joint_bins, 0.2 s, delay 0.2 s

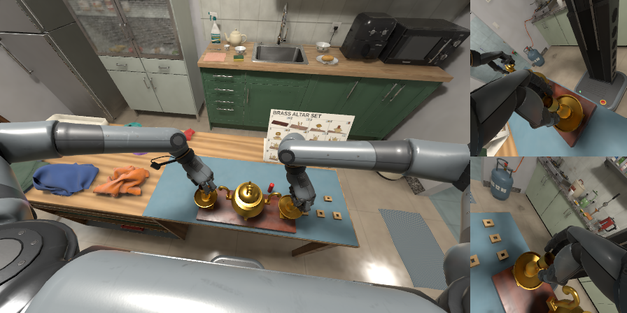R joints 70 60 -89 119 102 -96 -138, 381 -197 208, -1 1 -100, -87 -49 0, 41, tips 16 18 124, 26 76 125, 6 76 125, -13 40 67. L joints 63 79 -85 123 117 -52 -77, 386 169 208, -1 1 -100, 44 90 1, 42, tips 17 -17 124, 26 -76 125, 6 -76 125, -13 -40 66. Torso joints 805. Base. Camera 124 9 772, 60 7 -80, 11 -99 0

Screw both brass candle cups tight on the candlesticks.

129 126 123 132 116 124 112 69 128 130 128 128 124 128 128 125 128 128 128 128 126 134 121 137 100 146 167 68 128 125 128 128 128 128 128 132 128 128 128 128 128 128 128 128
